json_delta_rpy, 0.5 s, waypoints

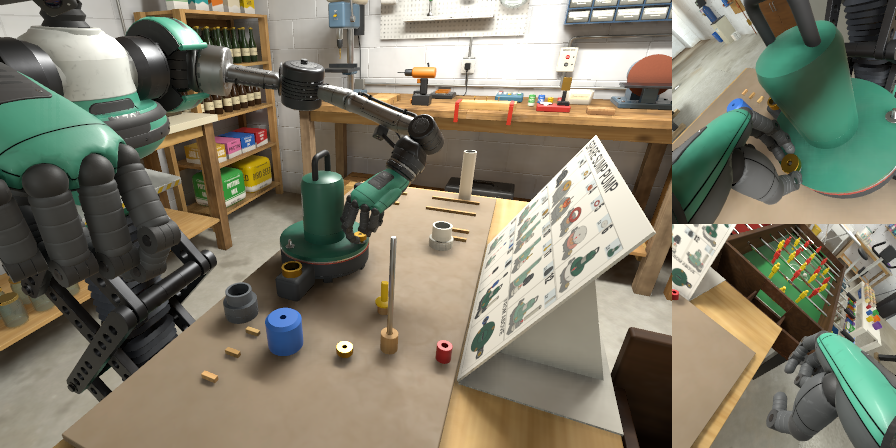R 536 -362 1123, 0 1 -100, 100 7 0, 14, tips 18 26 107, 17 68 108, 7 43 74, -10 41 66, -22 39 60. L 515 136 912, -17 1 -99, 50 86 -8, 21, tips 18 -26 124, 24 -62 125, 6 -62 125, -9 -40 63, -22 -40 57. Base. Camera 752 -484 1254, -38 82 -43, 91 41 -3

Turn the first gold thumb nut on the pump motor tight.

{"right": {"position": {"x": -0.9, "y": 2.3, "z": 1.4}, "rotation": {"roll": -0.1, "pitch": -0.1, "yaw": 0.0}, "thumb": {"thumb_x": 0.0, "thumb_y": 0.1, "thumb_z": 0.0}, "index": {"index_x": 0.2, "index_y": -0.2, "index_z": 0.0}, "middle": {"middle_x": 0.0, "middle_y": 0.0, "middle_z": -0.8}, "ring": {"ring_x": -0.1, "ring_y": -0.2, "ring_z": -0.4}, "little": {"little_x": 0.2, "little_y": -0.1, "little_z": 0.0}}, "left": {"position": {"x": -0.5, "y": 2.2, "z": 0.4}, "rotation": {"roll": -0.4, "pitch": -0.3, "yaw": 52.2}, "grip": 0.20, "thumb": {"thumb_x": -2.7, "thumb_y": 0.8, "thumb_z": 0.3}, "index": {"index_x": -0.3, "index_y": 2.2, "index_z": 0.0}, "middle": {"middle_x": 0.0, "middle_y": 2.5, "middle_z": 1.1}, "ring": {"ring_x": 0.0, "ring_y": 0.0, "ring_z": 3.0}, "little": {"little_x": 0.2, "little_y": 1.0, "little_z": 3.0}}}
